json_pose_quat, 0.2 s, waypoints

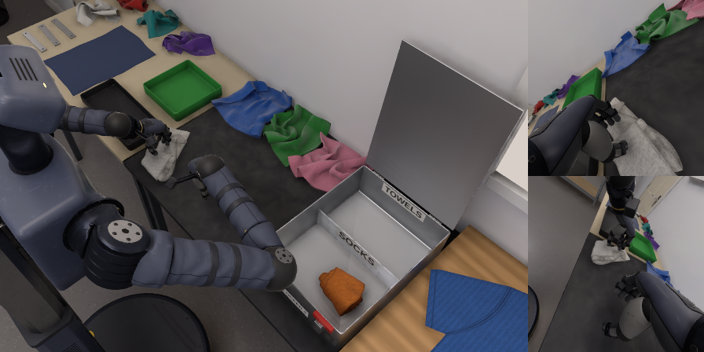R 405 19 914, 0 0 -100, 33 94 0, 50, tips 15 14 124, 21 80 125, 4 79 125, -13 80 121, -28 82 109. L 428 266 865, 3 1 -100, -97 -24 -4, 36, tips 15 -22 124, 21 -72 125, 4 -73 125, -12 -73 122, -28 -75 109. Base. Camera -26 -738 2062, 41 46 -79, 73 -68 -1
{"right": {"position": [0.405, 0.019, 0.914], "rotation": [0.002, 0.167, 0.986, -0.001], "gripper": 0.050, "thumb": [0.015, 0.014, 0.124], "index": [0.021, 0.080, 0.125], "middle": [0.004, 0.079, 0.125], "ring": [-0.013, 0.080, 0.121], "little": [-0.028, 0.082, 0.109]}, "left": {"position": [0.428, 0.266, 0.865], "rotation": [0.014, -0.788, 0.615, -0.011], "gripper": 0.036, "thumb": [0.015, -0.022, 0.124], "index": [0.021, -0.072, 0.125], "middle": [0.004, -0.073, 0.125], "ring": [-0.012, -0.073, 0.122], "little": [-0.028, -0.075, 0.109]}, "base": [0.000, 0.000, 0.000]}

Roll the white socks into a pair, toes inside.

{"right": {"middle": [0.004, 0.080, 0.125], "little": [-0.028, 0.081, 0.109]}, "left": {"position": [0.420, 0.264, 0.867], "rotation": [0.004, -0.780, 0.626, -0.002], "gripper": 0.043, "thumb": [0.015, -0.017, 0.124], "index": [0.021, -0.077, 0.125], "middle": [0.004, -0.078, 0.125], "ring": [-0.012, -0.078, 0.122], "little": [-0.028, -0.080, 0.109]}}
